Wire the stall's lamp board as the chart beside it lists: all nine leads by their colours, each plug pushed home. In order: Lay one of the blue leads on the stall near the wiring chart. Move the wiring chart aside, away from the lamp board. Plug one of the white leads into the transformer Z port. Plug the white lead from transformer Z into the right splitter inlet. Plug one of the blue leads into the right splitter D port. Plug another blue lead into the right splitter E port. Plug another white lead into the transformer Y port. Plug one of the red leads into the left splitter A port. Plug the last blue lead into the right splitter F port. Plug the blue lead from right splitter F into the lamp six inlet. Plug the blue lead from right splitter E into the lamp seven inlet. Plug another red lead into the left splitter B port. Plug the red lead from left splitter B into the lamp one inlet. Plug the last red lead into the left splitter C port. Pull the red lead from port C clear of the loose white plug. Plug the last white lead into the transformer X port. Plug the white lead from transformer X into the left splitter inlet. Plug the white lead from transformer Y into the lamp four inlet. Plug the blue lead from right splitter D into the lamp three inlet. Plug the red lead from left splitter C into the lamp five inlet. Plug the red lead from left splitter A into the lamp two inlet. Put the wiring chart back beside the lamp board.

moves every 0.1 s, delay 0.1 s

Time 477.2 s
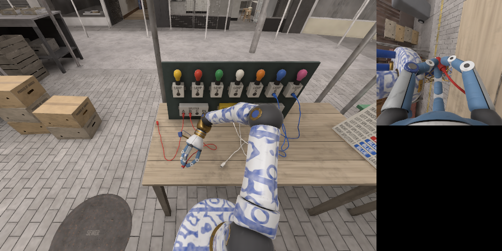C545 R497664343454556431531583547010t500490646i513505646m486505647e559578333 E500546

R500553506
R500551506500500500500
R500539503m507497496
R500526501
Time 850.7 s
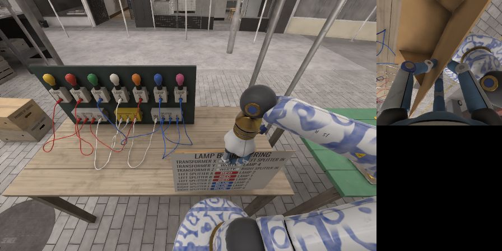C546 R538611315500600500498500400000t500489644i506501645m496501646e602560265 E500546

B501511500
B501518500
R499499501 B501524500
B501530501
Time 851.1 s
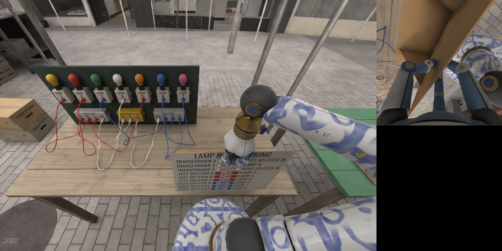C546 R538611315500600500498500400000t500489644i506501645m496501646e602560265 E500546

B502535501
B502540500
B502544500
B502549501
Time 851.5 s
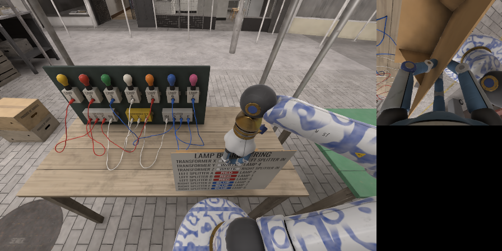C546 R538611315500600500498500400000t500489644i506501645m496501646e602560265 E500546

B503552501
B503555500
B503557500
B503559501
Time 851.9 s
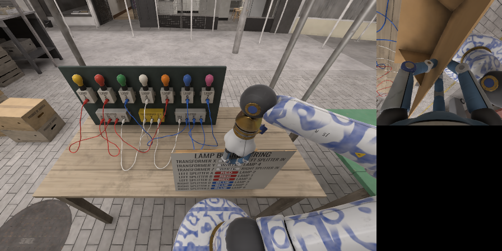C546 R538611315500600500498500400000t500489644i506501645m496501646e602560265 E500546

B503560501
B503561501
B503560500
B503559500
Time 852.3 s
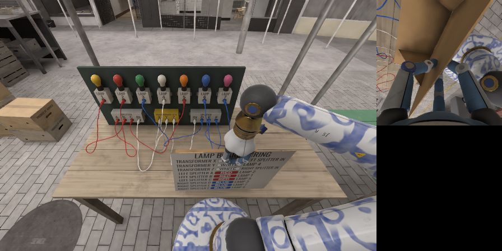C546 R538611315500600500498500400000t500489644i506501645m496501646e602560265 E500546

B502557501
B502555501
B502551501
B503548500
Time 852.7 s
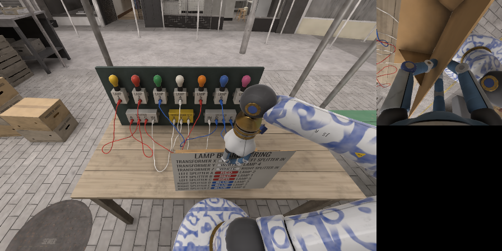C546 R538611315500600500498500400000t500489644i506501645m496501646e602560265 E500546

B502544500
B502539500
B502533501
B502528501
